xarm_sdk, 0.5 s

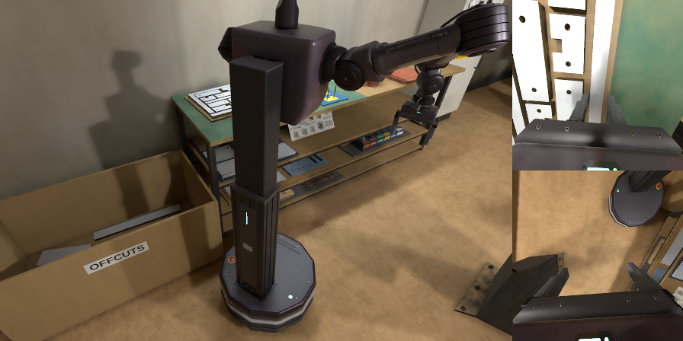R 302 -412 1076, 0 0 -100, 0 100 0, 110. L 579 486 897, 0 1 -100, -36 -93 -1, 34. Base. Camera -795 -496 1635, 64 46 -61, 58 -81 0
right.set_servo_cartesian([301.8, -412.4, 1076.0, 179.9, -0.2, 180.0])
right.set_gripper_position(850)
left.set_servo_cartesian([579.4, 486.1, 896.8, -179.6, 0.0, -21.2])
left.set_gripper_position(264)
base.move(0.0, 0.0, 0.0)

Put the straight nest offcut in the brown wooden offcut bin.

right.set_servo_cartesian([301.8, -412.3, 1076.0, 179.9, -0.1, 180.0])
left.set_servo_cartesian([579.5, 487.4, 882.4, -180.1, 0.3, -21.2])
base.move(-0.1, -0.1, 0.0)
